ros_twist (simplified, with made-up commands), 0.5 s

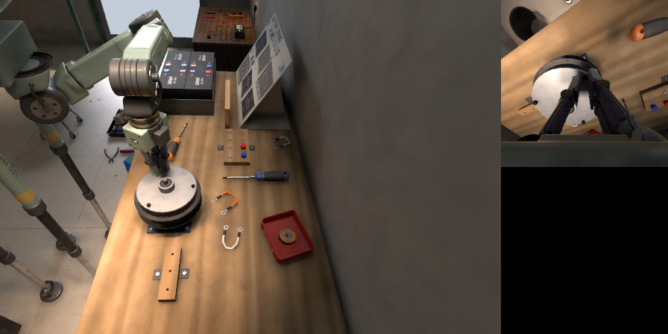R 540 -267 119, 0 0 -100, 59 81 0, 14. Camera 649 -766 636, 18 66 -73, 98 -19 7

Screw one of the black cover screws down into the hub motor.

twist: {linear: {x: 0.001, y: 0.012, z: 0.000}, angular: {x: 0.01, y: 0.00, z: 2.24}}
gripper: {position: 0.014}
